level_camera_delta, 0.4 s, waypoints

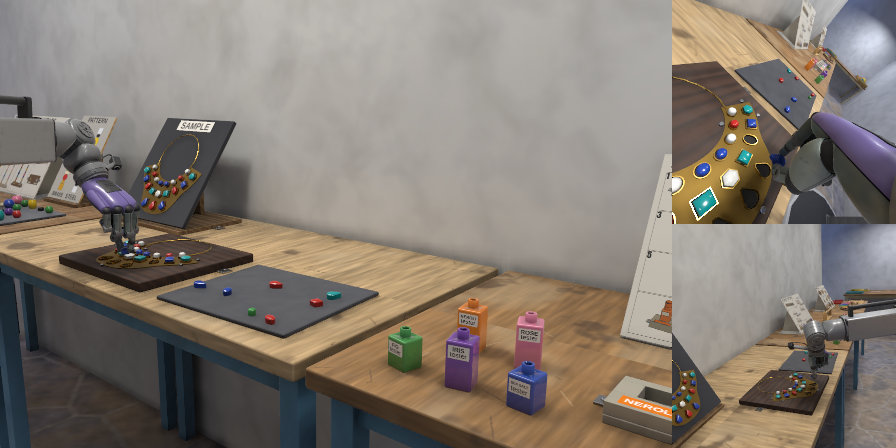R -411 297 1193, 1 100 0, 85 -1 -53, 0, tips 15 38 122, 15 67 123, 7 35 82, -8 30 74, -18 32 67. Base. Camera 363, 0 21 98, 100 0 0

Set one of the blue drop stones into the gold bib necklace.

R492516506500492501500t500504499i500498500m500500500r500500499l501500501 B500500500
